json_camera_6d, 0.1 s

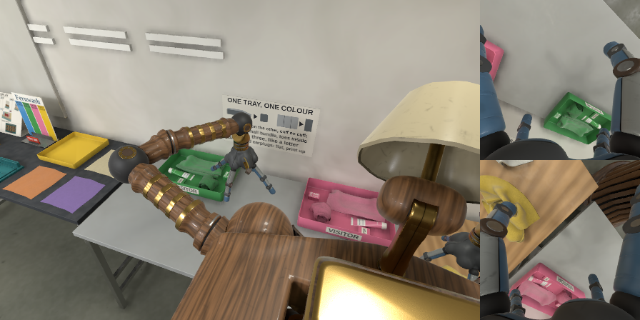R 691 378 911, 0 80 59, -94 -20 28, 195, tips 0 -110 179, 146 0 158, 0 110 179, -146 0 157. L 5 94 1186, 0 80 59, -52 51 -69, 195, tips 0 110 179, 146 0 157, 0 -110 179, -144 0 159. Base. Camera 1908, -1 -80 -60
{"right": {"position": [0.691, 0.378, 0.911], "rotation": [-0.343, 0.559, -0.755, -0.939, -0.200, 0.278], "gripper": 0.195, "thumb": [0.000, -0.110, 0.179], "index": [0.146, 0.000, 0.158], "middle": [0.000, 0.110, 0.179], "ring": [-0.146, 0.000, 0.157]}, "left": {"position": [0.005, 0.094, 1.186], "rotation": [0.856, 0.306, -0.416, -0.516, 0.509, -0.689], "gripper": 0.195, "thumb": [0.000, 0.110, 0.179], "index": [0.146, 0.000, 0.157], "middle": [0.000, -0.110, 0.179], "ring": [-0.144, 0.000, 0.159]}, "base": [0.000, 0.000, 0.000]}

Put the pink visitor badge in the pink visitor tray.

{"right": {"position": [0.692, 0.378, 0.911], "rotation": [-0.343, 0.558, -0.755, -0.939, -0.201, 0.278], "gripper": 0.195, "thumb": [0.000, -0.110, 0.179], "index": [0.146, 0.000, 0.158], "middle": [0.000, 0.109, 0.179], "ring": [-0.146, 0.000, 0.158]}, "left": {"position": [-0.010, 0.092, 1.184], "rotation": [0.886, 0.274, -0.373, -0.463, 0.525, -0.714], "gripper": 0.195, "thumb": [0.000, 0.110, 0.179], "index": [0.146, 0.000, 0.157], "middle": [0.000, -0.109, 0.179], "ring": [-0.147, 0.000, 0.158]}, "base": [0.000, 0.000, 0.000]}
